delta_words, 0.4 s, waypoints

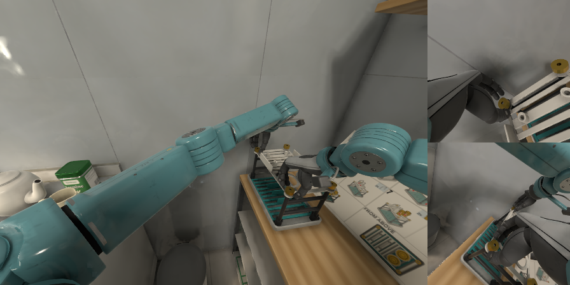R 225 319 297, 1 100 0, -23 0 97, 32, tips 15 23 124, 23 71 126, 7 70 125. L 190 320 526, 0 100 0, 28 0 -96, 32, tips 15 -23 124, 24 -70 125, 6 -70 125. Base. Head 34 29. Camera 507, 0 49 87, 100 0 0

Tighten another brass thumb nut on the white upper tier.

R left 1 down 2 tipaway 0 close 8t500504500i500494500m500496500 L left 1 down 2 tipaway 0 close 10t500494500i500505500m500505500 B500500500
